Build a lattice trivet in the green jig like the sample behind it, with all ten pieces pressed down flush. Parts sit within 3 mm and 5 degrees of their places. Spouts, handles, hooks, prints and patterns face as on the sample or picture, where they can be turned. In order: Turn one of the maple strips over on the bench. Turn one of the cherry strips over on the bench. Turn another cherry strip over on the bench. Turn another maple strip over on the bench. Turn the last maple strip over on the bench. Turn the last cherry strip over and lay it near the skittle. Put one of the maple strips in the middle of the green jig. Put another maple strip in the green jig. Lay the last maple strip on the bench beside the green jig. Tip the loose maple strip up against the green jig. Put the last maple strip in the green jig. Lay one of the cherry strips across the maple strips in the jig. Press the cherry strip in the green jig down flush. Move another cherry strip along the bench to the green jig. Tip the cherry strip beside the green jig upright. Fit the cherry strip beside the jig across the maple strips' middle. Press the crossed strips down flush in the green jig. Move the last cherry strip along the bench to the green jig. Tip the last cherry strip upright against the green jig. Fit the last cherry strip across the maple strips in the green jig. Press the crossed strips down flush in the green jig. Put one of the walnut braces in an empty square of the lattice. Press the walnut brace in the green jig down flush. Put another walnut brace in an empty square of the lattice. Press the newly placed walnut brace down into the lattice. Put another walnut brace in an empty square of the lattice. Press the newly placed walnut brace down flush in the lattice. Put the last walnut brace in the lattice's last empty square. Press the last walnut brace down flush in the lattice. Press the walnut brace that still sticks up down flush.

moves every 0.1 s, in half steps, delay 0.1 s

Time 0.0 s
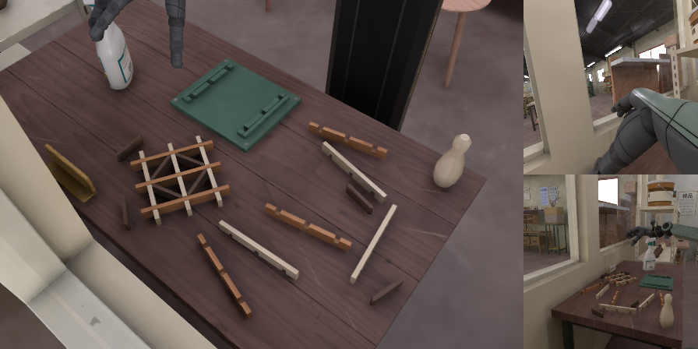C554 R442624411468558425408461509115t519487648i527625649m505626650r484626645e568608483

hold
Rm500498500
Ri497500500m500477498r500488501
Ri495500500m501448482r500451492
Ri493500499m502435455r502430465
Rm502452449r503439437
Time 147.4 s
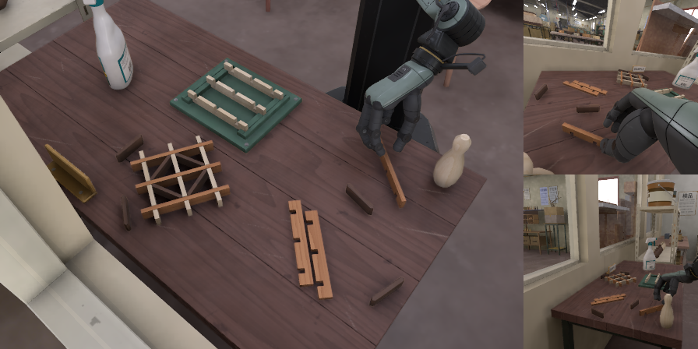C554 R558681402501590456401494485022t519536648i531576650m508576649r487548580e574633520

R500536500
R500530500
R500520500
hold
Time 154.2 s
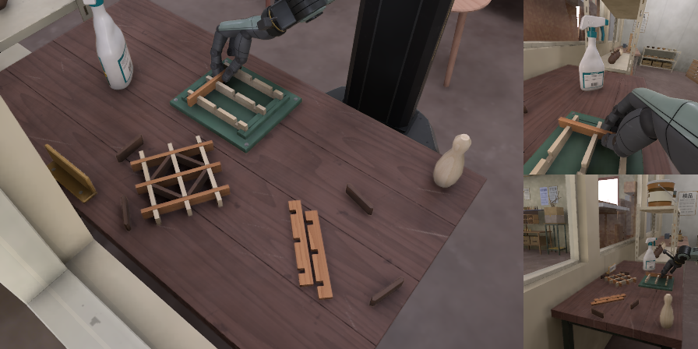C554 R470684462463587468427494568002t520544648i531565650m509565649r487551567e579633522

R500506500t503524491i497487494m498489494
R500502500t501508497i499495498m499496498
Rt500499500i500501500m500501500
hold
Ri500501500m500501500
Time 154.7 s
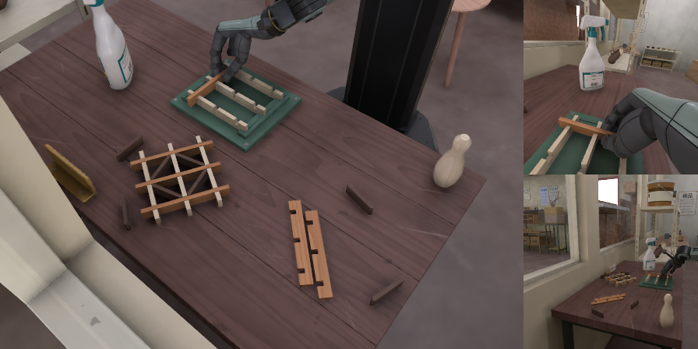C554 R470684462463587468427494568005t520541649i531566650m509566649r487551567e579633522

R500500500t500500499i500501500m500501500
R500488500t500498500i500503500m500504500
R500474500t500496500i500504500m501505500
R500466500
R500468500t500499500i500504500m500502500r500498504
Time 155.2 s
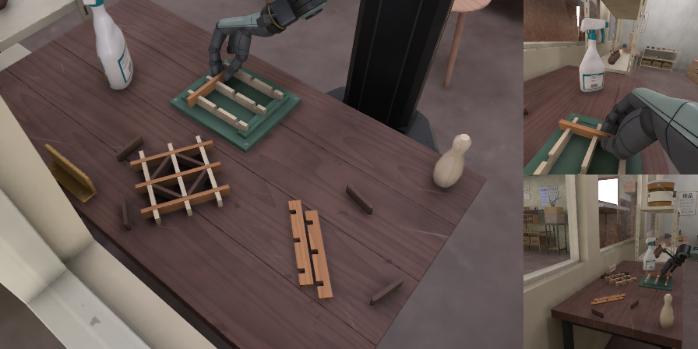C554 R470681462463587468427494568011t519539649i531569650m509570649r487551567e579633522

R500480500t500502500i500502500m499501501r500497507
Rr500497508
Rt500502500m499500500r500499507
Rm499500500r500500505
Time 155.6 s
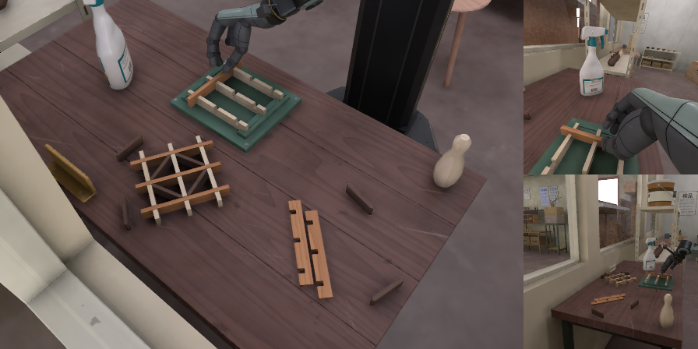C554 R470677462463587468427495568014t519539649i531572650m509572650r487548574e579633522

Rt500502500i500497500m499498500r500500504
R494500494507498493500t500505500i500494499m500495500
R489498489514498486500i500493499m500495500
R487498485520498480500t500505500i500494500m500495500
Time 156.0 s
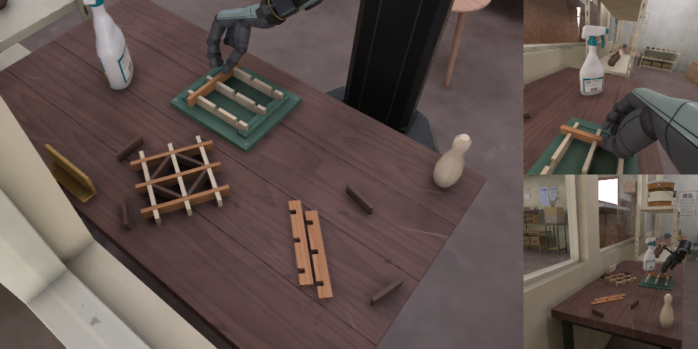C554 R470677462465589469427495568009t519541649i531570650m508570650r487548579e578633520

R487500485522498477500t500504500i500496500m500495500
R486498483525498477500t500504500i500496500m500495500
R486498483527498476500t500504500
R486498483527498476500t500504499i499497499m500498499
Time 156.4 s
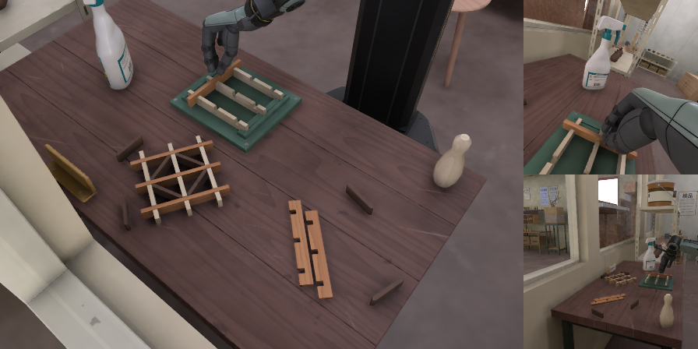C554 R468677459480597485425495566000t520547649i531563650m508564650r487548580e567633510

R487500485522498477500t501514495i498493497m499494496r500501497
R490506487517498483500t503525490i497488495m499488494r500500496
R493512493513498490500t502518493i498491497m499491496
R499514499506500494500t501509497i499495499m499496499r500500497
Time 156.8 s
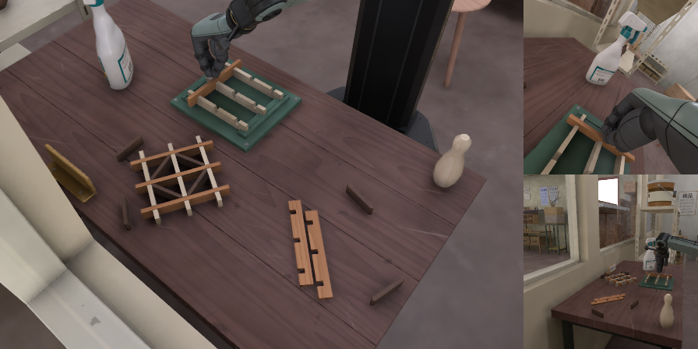C554 R466677457497600501423497564000t519551648i530561649m508561649r487549577e556630499

R500514500501500499500t500500499i500499500m499500500r500500497
R501514501i500500499r500500497
R503516500t501506497i499497498m500498499r500501497
R503522500t502519493i497492497m499493497
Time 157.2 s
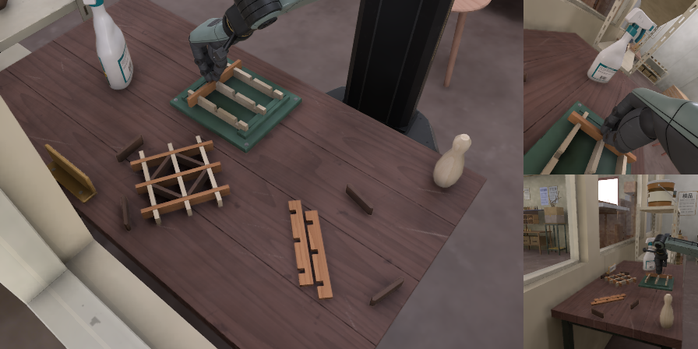C554 R465680457498600504423496564000t519549648i531561650m508560649r487548573e554629498

R503528500t504530487i496486494m499487494r500501498
R504532501t504530487i496486494m499487494r500501498
R506534503i496485493r500501497
R504540501
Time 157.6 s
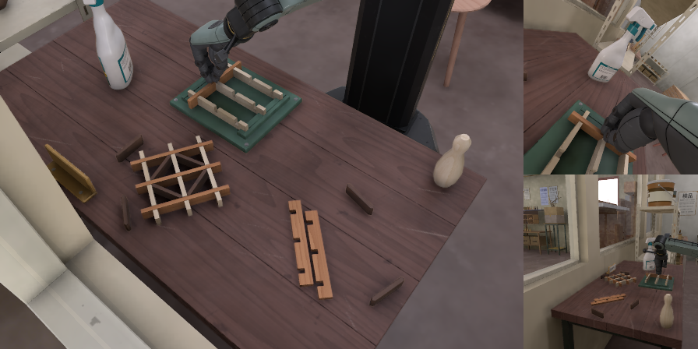C554 R466681457498600504423496564000t520552647i531560649m510559648r487550571e554629498

R506546503r500501498
R506548503
hold
hold
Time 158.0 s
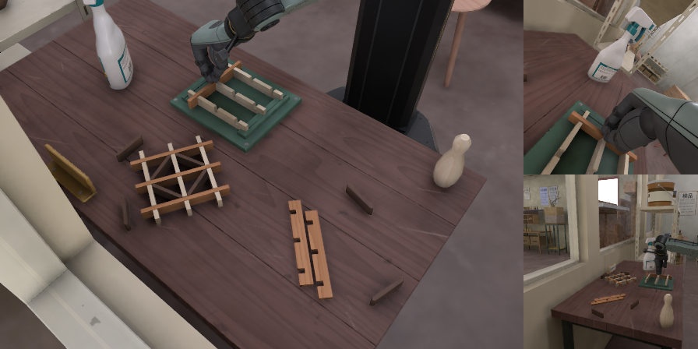C554 R466681456497600503423496564000t520553647i530561650m509559648r487551568e554629498

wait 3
R506538503
R504526501
R496508496t503525489i497486494m498489495
R487494487t502521491i498488495m498491495
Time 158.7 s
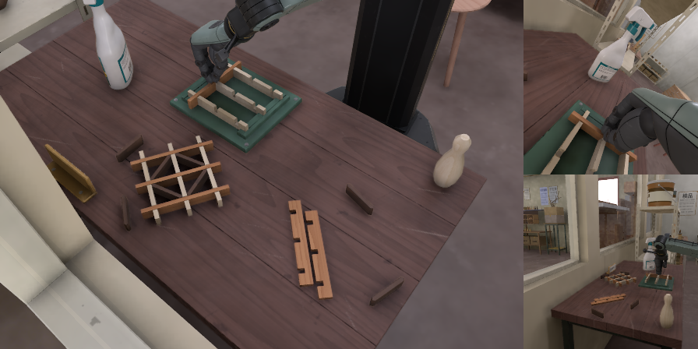C554 R466681456498600504423496564000t520553647i530561650m509559648r487551568e554629498

R484494482i498489495r500500501
R486498483t501518493i497491496m497493496
R493506493t502522490i496489495m498490495
R499512499t503525488i496487494m498489494
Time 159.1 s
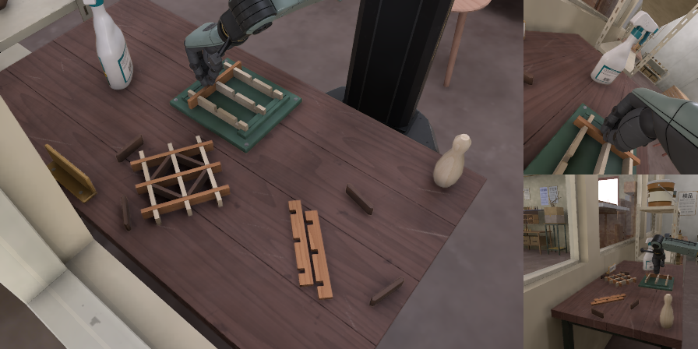C554 R463680453499600504423496564000t520552647i531561650m509560649r487551568e551628495

R500514500t503526488i496485494m498488494
R501520501t502521491i497488495m498491495
R501526501t502519492i497489496m499492496
R503530503r500500501
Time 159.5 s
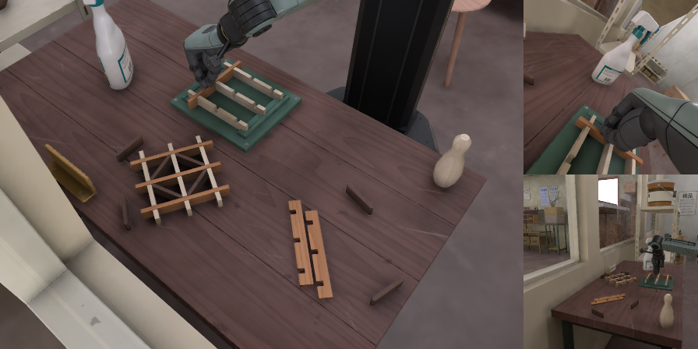C554 R462681453498600504423496564000t520552647i531560650m507558648r487551569e551628494

R504534501t502521491
R506540503t502522490i496489495m499492496
Rt503523490
R506542503t503524490i496488495m499491496
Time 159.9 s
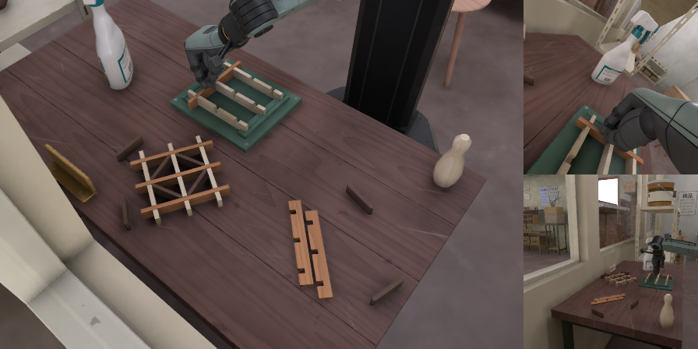C554 R463682453497600504423496564000t520552648i531559650m507558647r487551570e551628495

Rt503525489r500500499
Rt504526488i496487494m500491495
R504538504i496488494
R504522504t503516493i497495497m501497498r500499502
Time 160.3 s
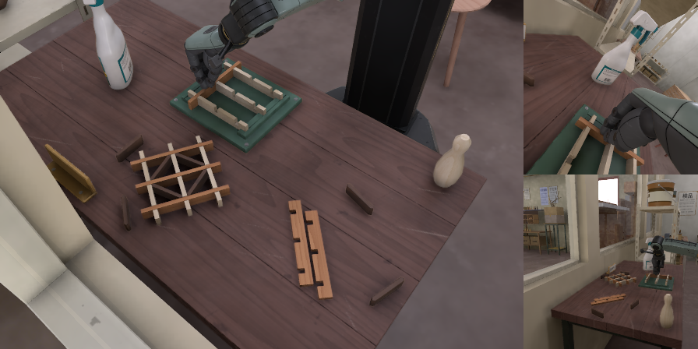C554 R463682453497600503423496564000t519552648i531559649m506557647r487551569e551628495

R504506504t501498499i499507500m501510501r500499506
R503496503t500485501i500517502m501513501r500499506
R503486503t500483502i501513501m501514502r500499507
R501468501i500510500m501511502r500499506
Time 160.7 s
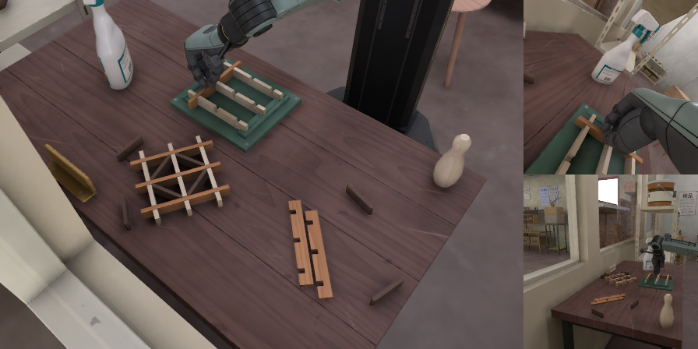C554 R463681453499600504423496564004t520546647i531570650m507568648r487550574e552628495

R501460501
R500468500r500499502
R499480499m500501500
R499490499
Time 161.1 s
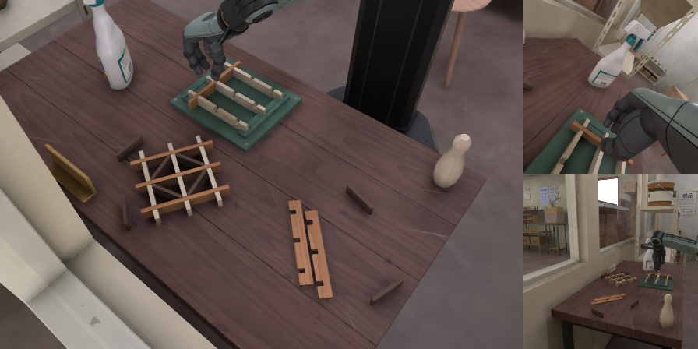C554 R463674453499600504423496564021t520536649i531576650m508576650r487549580e551628495

hold
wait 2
Rt500499500i500503501
Rt499489502i498515503m499493495
Rt499472502i496530503m498478473
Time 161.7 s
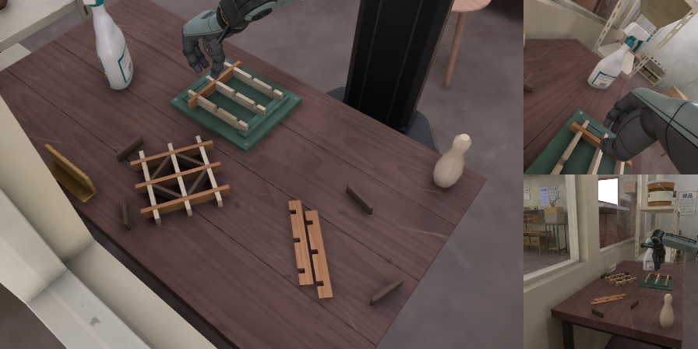C554 R463673453499600504423496564021t520536649i531576650m508576650r487548580e551628495

Rt500459500i493540499m499478455
Rt501466498i495534496m500488452
Rt500476496i494520496m500498471
Ri495508497m501498488
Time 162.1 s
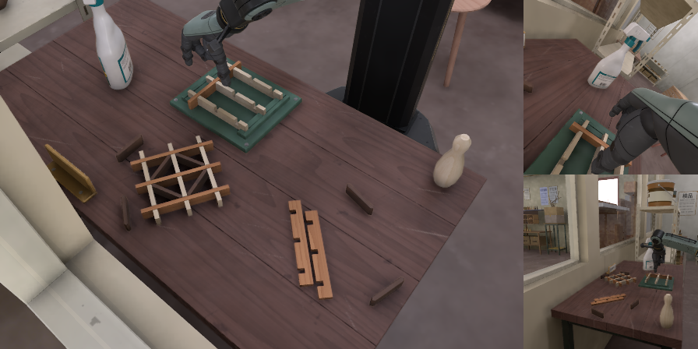C554 R463673453499600504423496564069t520497650i525617651m507553605r487548580e551628494

Rm501499494
hold
R504500496t500505501i499497500
R508502486500498500500t500509501i499494500m500500499
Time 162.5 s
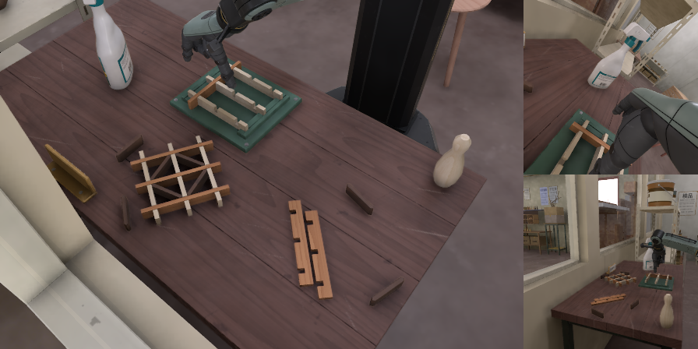C554 R463673453499600504423496564081t519487647i520622649m508552591r487548580e551628494

R517502471499496501500t500511501i499492500
R526502456496492501500t500511500i500494499
R535502442493488504500t500511500
R540502433492482506500t500511500i500495499
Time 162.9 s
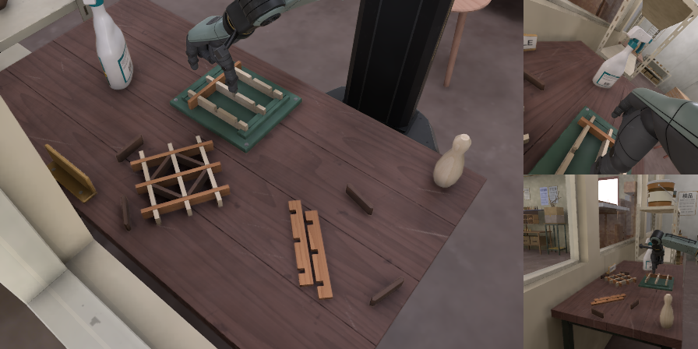C554 R467673447498600503421497561064t519499649i519611651m508553590r487548580e552628493

R544502429492480506500t500509499i500493500
R544504426489478506500t500510493i500490496
R544504423486476506500t501511485i500489490
R546504424486476506500t502510483i501490485
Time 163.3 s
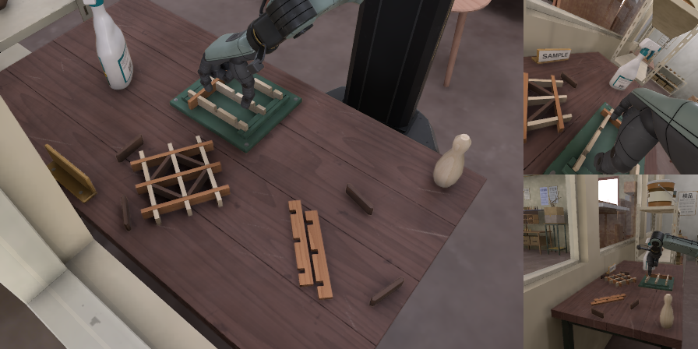C554 R476674431493600496413496549046t519512647i519603649m508552590r487548580e557629493

R546504424486476506500i502491484
R546504424487476504500t501505493i502491490
R543504424486476503500t501507497i501496495
R543504424486474503500t501504498i501497499
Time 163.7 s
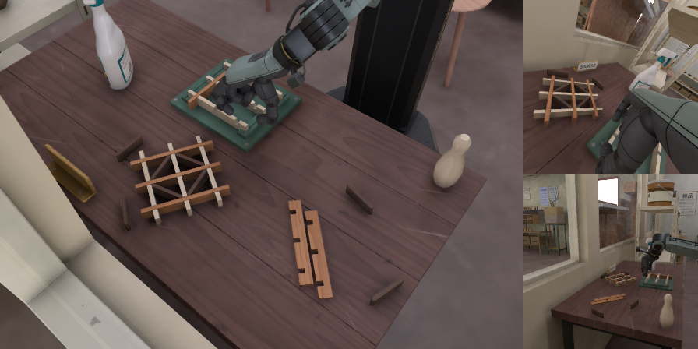C554 R486674414490598485406496533029t522522630i522589631m508552590r487548580e561629492

R544504426486474503500i500497500
R544504426484476502500
R543506424484476502500t500502500i500498500
R541510423486476500500t500501500i500499499m500500499
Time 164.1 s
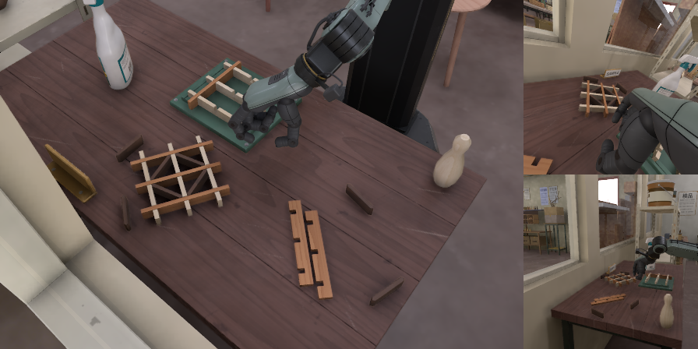C554 R496675396492596473401496515023t523527628i522585630m508552590r487548580e564629491

R540516427486478500500t500505499i501496498m500500497r500500498
R536520434486480500500t500501500i500500501m500500499r499500500
R532530444489482500500t500502500i500498500r500500499
R523538456493486499500t500499501i500502501m500500502r500500501
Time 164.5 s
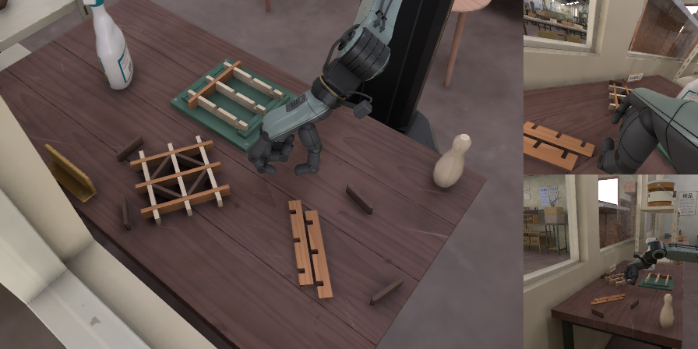C554 R506678380497593463400496498018t523530628i523582629m508553588r487548579e565628487

R514538472494492497500i500501500
R506532489
R500522500
hold
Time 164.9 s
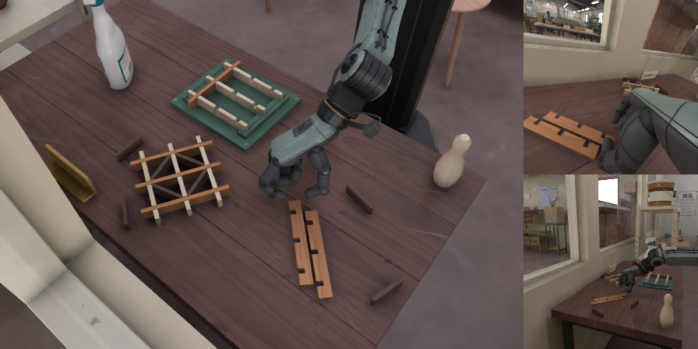C554 R510686373501591459400497492019t522529629i523583630m508552590r487548579e564627485

hold
hold
hold
R499508501
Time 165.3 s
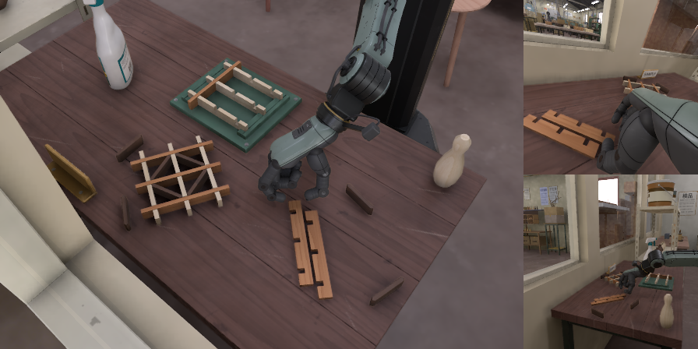C554 R509687373501591459400497492020t522529629i523583630m508552590r487548579e564627485

R499516501
R500524500
R500528500500500497500
R500526500
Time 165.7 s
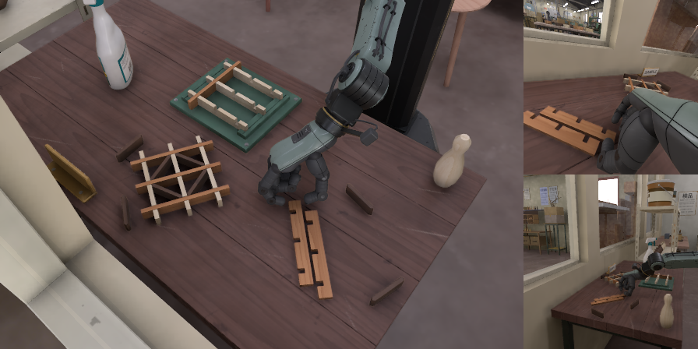C554 R509692373501591459400497492020t522529629i523583630m508552590r487548579e564627484

R500518500
R500508500
hold
hold
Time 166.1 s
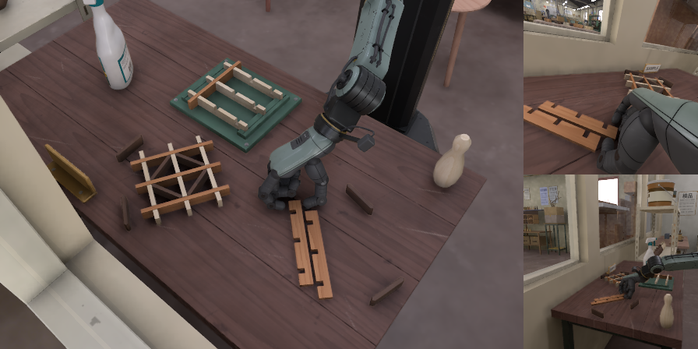C554 R509695373502591459400498492020t523529629i523583630m508553590r487548579e564627483

R500500500t500502500i500499500
R500502500t499505500i500495500
hold
Rt500504500i501495500
Rt500502500i501495500
Ri501495500
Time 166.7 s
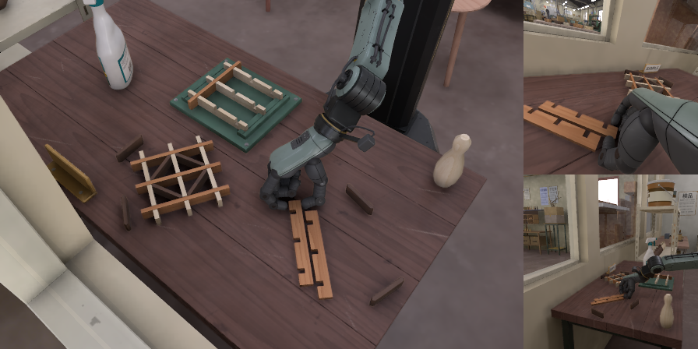C554 R509695373502591459400498492013t522533629i523579630m508552590r487548579e564627483

Rt499502500i500495500
Rt500498500i499500500
Rt500501499i500499499m500500499r500500499
Rt500503498i501497498m500499496r500500496
hold
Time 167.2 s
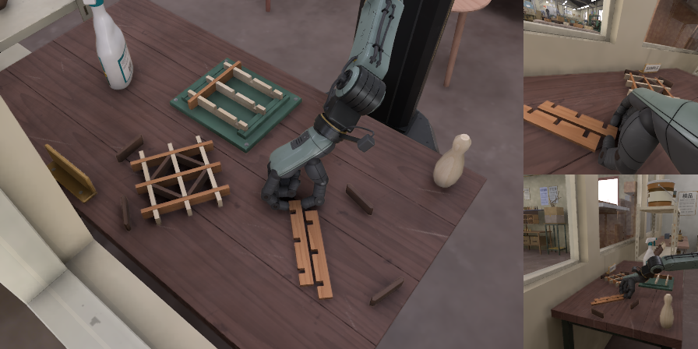C554 R509695373502591459400499492011t523534628i524575630m508553589r487548579e564627483

Rt500504499i501496499m500500496r500500496
R500496500t500501500i500497499m500500496r500500497
R500494500i500498500m500500496r500500497
R500494503m500500497r500501498
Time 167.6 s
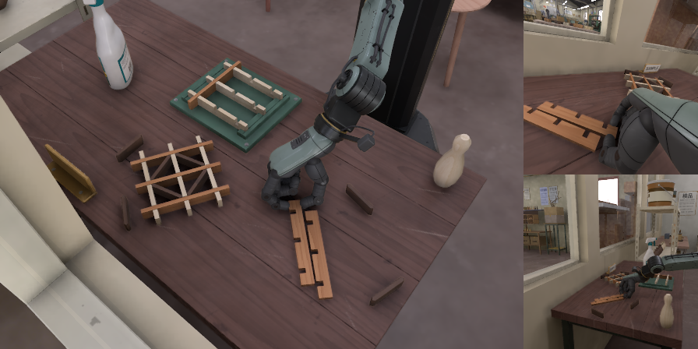C554 R509695373502591459400498492008t523536628i524575630m508552584r487548574e564627483

R500496511m500501498
R500496523500504500500i500497499
R500498534500510500500
R501500545500520500500
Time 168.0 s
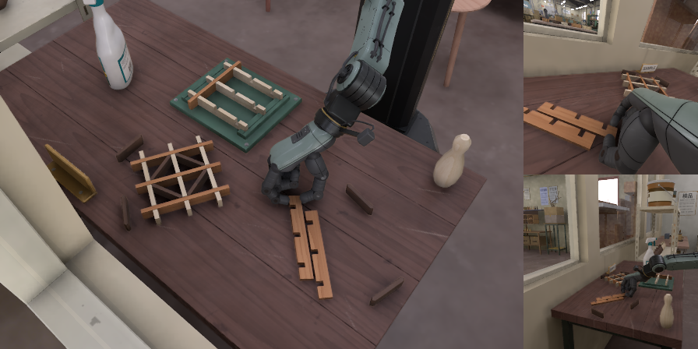C554 R509694377501591459400499494009t523536628i524574631m508553581r487549572e564628486

R502500552500530500500
R502498555500536500500
R502500558501538501500t500502500i501496499m500500501
R502502558501538501500t500502499m501500500
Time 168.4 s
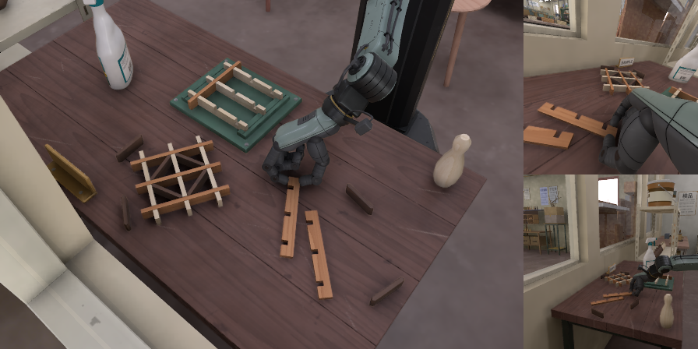C554 R509693389492591460401499517009t523536628i524574631m508553581r487549572e567630492

R504500557500538500500t500503499i501495498m500500499r500501499
R502500558501538499500m500500497r500501498
R501500557501536499500t500504498m500500497r500501497
R502502555501536501500m500501497r500501497
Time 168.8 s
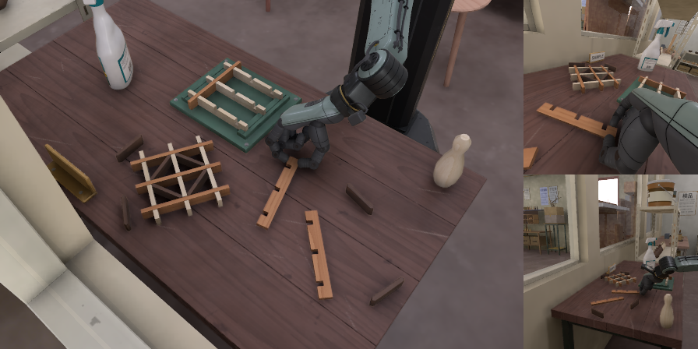C554 R509693402481591464410499544009t523536629i524574631m508553579r487550571e569631495

R502502552501534501500m500501497
R501504545501526499500r500501498
R500504537501516499500
R499504527t500503499
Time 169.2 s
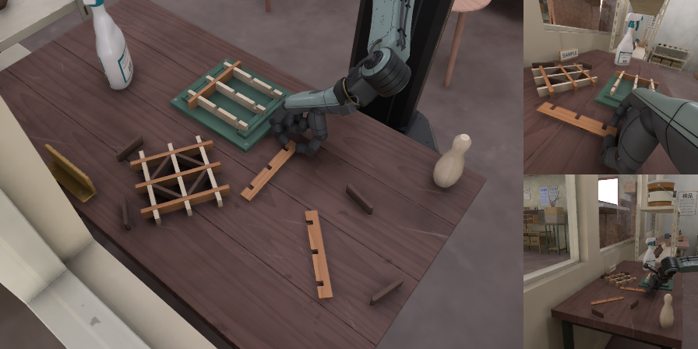C554 R509694413473591469422499563009t523536629i524574631m508554576r487551568e570631497

R499506516
R500506508t499504498
hold
hold
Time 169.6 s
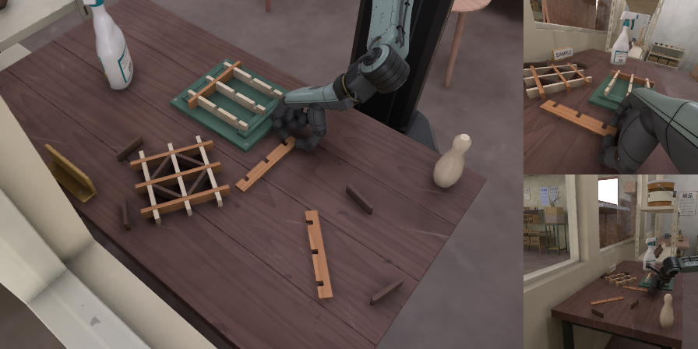C554 R509694415473591469423499564009t524536629i524574631m508554576r487552568e570632499

R500500500500500500500
hold
hold
hold
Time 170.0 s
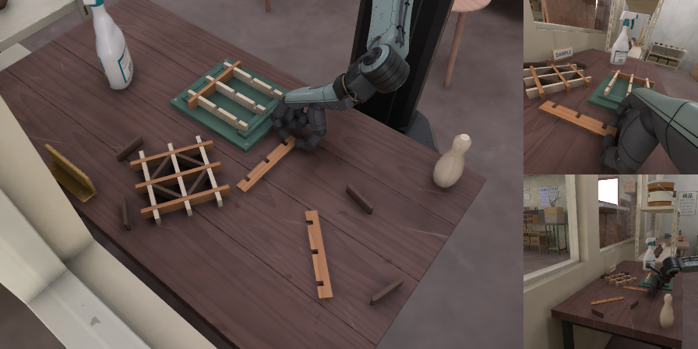C554 R509694415473591469423499564009t523536629i524574631m508554576r487552568e570632499

Rt499503499
R500502500t499501499i500498499
R499504501t500499500i500501500
hold
Ri500501500
Rt500498500i500501500
